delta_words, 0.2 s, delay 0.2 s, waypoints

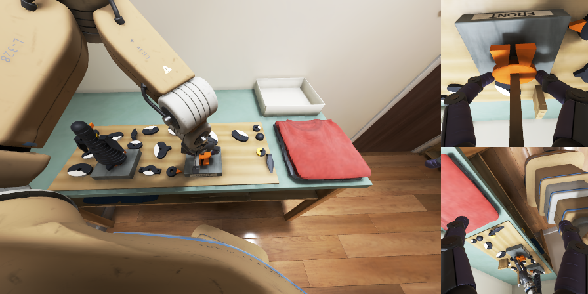R 399 257 93, -23 96 13, -50 0 -86, 126, tips 0 -74 146, 0 74 147. L -67 438 313, -1 92 38, -100 0 -3, 57, tips 0 37 146, 0 -36 146. Base. Head 20 52. Camera 1298, 0 79 61, 100 0 0

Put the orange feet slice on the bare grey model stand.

R right 0 tipleft 1 L down 24 near 1 cw 1 close 15t500477495i500534490 B499500500 E499500
